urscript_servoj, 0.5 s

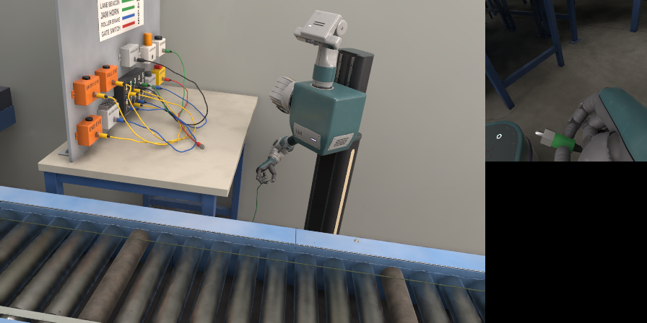R joints -59 7 51 66 121 -81 -75, -86 -365 506, 26 65 -71, 93 -37 -1, 2, tips 19 34 106, 19 57 108, 6 45 63, -10 43 56, -22 42 51. Torso joints 534. Base. Camera 1139 989 1486, -56 -71 -43, -81 58 9
servoj([-1.0308, 0.1250, 0.8971, 1.1440, 2.1059, -1.4056, -1.3047])
rq_move(248)
set_thumb([0.019, 0.034, 0.106])
set_index([0.019, 0.057, 0.108])
set_middle([0.006, 0.045, 0.063])
set_ring([-0.010, 0.043, 0.056])
set_little([-0.022, 0.042, 0.051])
set_torso([0.534])
set_base([0.000, 0.000, 0.0000])

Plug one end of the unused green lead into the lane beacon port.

rq_move(255)
set_thumb([0.021, 0.049, 0.098])
set_index([0.021, 0.042, 0.099])
set_ring([-0.011, 0.043, 0.055])
set_little([-0.021, 0.042, 0.051])
set_base([0.000, 0.000, -0.0002])
